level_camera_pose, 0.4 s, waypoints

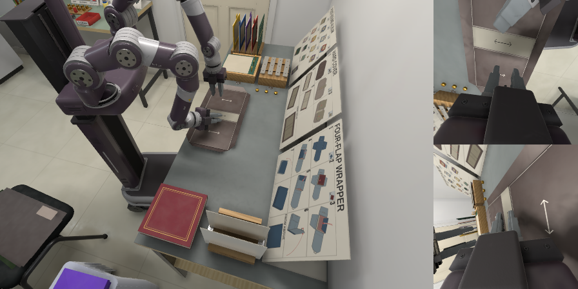R -18 746 744, 74 44 50, -15 84 -52, 14. L -20 677 839, 8 100 -2, -95 8 29, 28. Base. Camera 1604, -3 79 61, 100 3 0
R495687436574544550485584448014 L495669460508600498405508529028 B500500500

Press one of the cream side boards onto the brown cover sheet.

R494666406574556536481570431017
